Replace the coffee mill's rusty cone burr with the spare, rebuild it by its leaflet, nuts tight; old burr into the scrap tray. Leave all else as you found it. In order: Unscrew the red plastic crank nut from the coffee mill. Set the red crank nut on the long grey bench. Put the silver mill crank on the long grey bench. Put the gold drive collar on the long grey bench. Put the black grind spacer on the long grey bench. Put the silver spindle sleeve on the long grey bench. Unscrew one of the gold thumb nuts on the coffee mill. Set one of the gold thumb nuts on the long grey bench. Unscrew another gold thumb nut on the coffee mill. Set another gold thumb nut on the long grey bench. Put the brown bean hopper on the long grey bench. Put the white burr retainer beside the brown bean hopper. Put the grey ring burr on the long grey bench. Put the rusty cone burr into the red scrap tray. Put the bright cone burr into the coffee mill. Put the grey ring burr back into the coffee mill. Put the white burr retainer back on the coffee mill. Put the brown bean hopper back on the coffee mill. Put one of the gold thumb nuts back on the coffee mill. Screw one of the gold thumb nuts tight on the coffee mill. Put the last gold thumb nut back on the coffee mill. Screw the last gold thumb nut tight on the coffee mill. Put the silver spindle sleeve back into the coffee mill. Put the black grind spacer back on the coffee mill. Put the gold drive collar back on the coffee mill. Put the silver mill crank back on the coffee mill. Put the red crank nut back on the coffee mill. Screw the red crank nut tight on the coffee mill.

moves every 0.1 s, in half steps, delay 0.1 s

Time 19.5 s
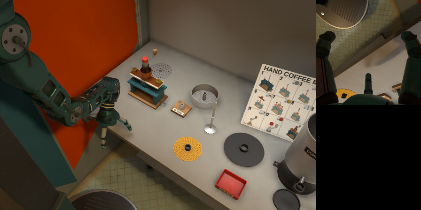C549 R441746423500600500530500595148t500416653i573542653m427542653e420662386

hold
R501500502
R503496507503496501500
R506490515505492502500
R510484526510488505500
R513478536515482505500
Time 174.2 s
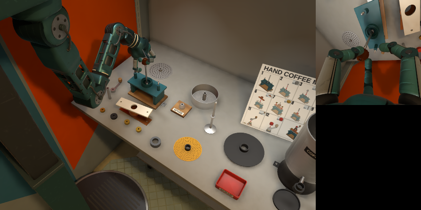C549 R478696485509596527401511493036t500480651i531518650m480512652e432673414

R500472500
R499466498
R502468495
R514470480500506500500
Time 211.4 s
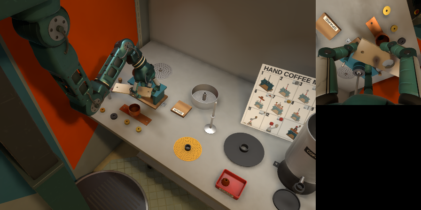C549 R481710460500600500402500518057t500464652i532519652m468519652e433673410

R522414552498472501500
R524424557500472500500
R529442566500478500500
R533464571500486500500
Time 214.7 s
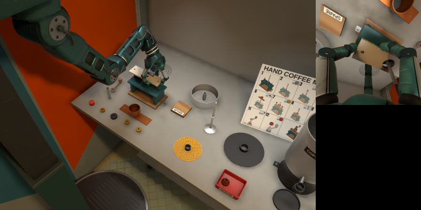C549 R492720481499600501421499561057t500464652i532519652m468519652e446663434

Ri477488491m523489492
R500500500i477488491m523489492
R500502500i477488491m523489492
R500512500i477488491m523490492
R500520500i477488491m523490492
R500520500i477488491m523490492
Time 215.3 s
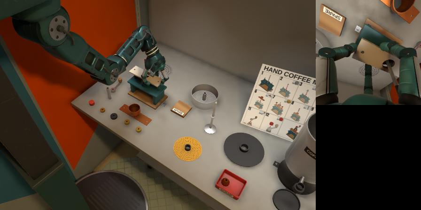C549 R492722481499600501421499561057t500464652i532519652m468519652e446663434

R500514500i477488491m523490492
Ri477488491m523490492
Ri477488491m523490492
R500500500i477488491m523490492
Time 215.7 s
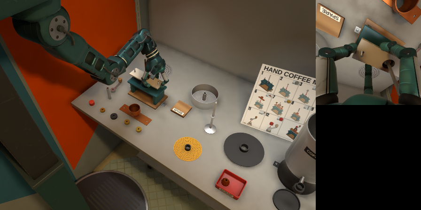C549 R492724481499600501421499561057t500464652i532519652m468519652e446663434

Ri477488491m523490492
Rt500511497i482491494m518492494
Rt500504499i494497499m506497499
Rt500499500i501500500m499500500
Rt500499500
Rt500498500i501501500m499501500
Rt500498500i501501500m499501500
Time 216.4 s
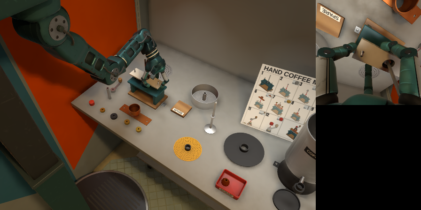C549 R492724481499600501421499561062t500462652i535520653m465520652e446663434

Rt500494500i504503500m496503500
Rt500492500i507504500m493504500
Ri505503500m495503500
hold
R499494498t500498501
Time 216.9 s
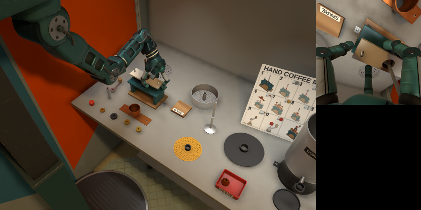C549 R492724481499600501421499561076t500454652i540523653m460523652e446663434

R499468496
R494440489500496500500
R475434469500484500500
R456444446500472500500
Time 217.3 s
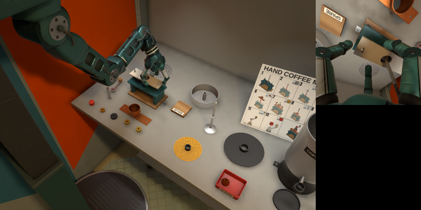C549 R491715479499600502419499559078t500452653i541523653m459523652e444665430

R448452436499466498500
R448460436497464499500
R456472446498464501500
R468488461498464501500
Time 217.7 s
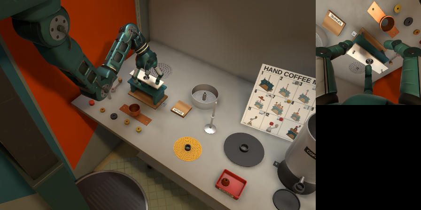C549 R481705466500600501407500537078t500452653i541523653m459523652e435672416

R485514482498464501500
R497538499500464500500
R491556504500464500500
R476566498500464500500
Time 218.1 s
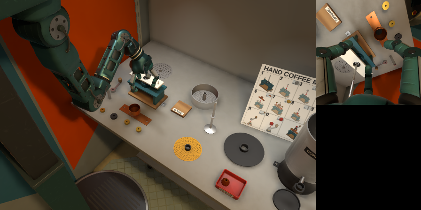C549 R478710463500600501401500510078t500452653i541523653m459523652e431674408

R456570486500466500500
R444570476502468499500
R451572478502478499500
R468574484500490500500
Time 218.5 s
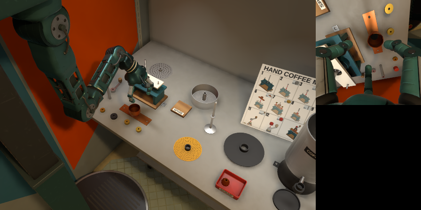C549 R468725459500600500401500485078t500452653i541523653m459523652e424675395

R485568493500496500500
R496556500
R500530500
R500508500
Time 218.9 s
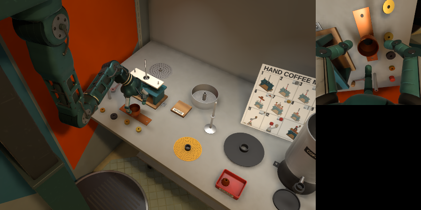C549 R465739458500600500402500482078t500452653i541523653m459523652e424675394

hold
hold
R502516499t500502500i499499500m501499500
R502530499500498500500t500505499i494496499m506496499
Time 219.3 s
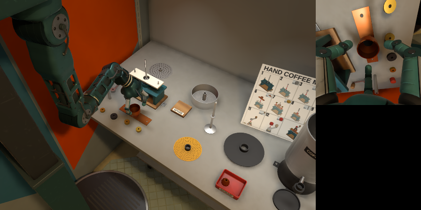C549 R465739458500600500402500482078t500453653i541523653m459523652e424675394

R500530500t500502500i499499500m501499500
R500522500
R500512500
hold
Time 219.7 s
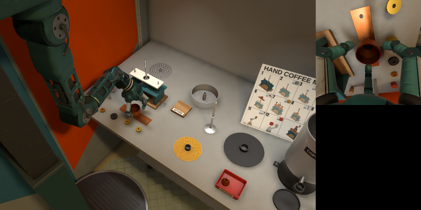C549 R465745458500600500402500482073t500455653i539522652m461522652e424675394

hold
Rt500503500i498499500m502499500
Rt500505500i496497500m504498500
Rt500505500
Rt500506500i496497500m504498500
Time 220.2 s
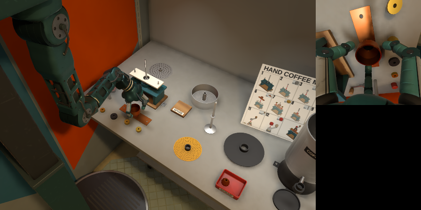C549 R465745458500600500402500482066t500459653i536521653m464521652e424675394

Rt500506500i496497500m504498500
Rt500506500i496497500m504498500
Rt500506500i496497500m504498500
Rt500500499i496497500m504498500
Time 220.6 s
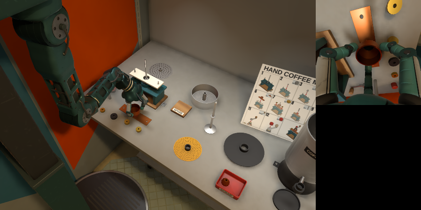C549 R465745458500600500402500482055t500465653i532518653m468518653e424675394

Rt500502500i499499500m501500500
Rt500508498i492495498m508495498
Rt500515495i484491494m516491494
Rt500519493i478487491m521487491
R500494500
R501464502t500517494
R501430502
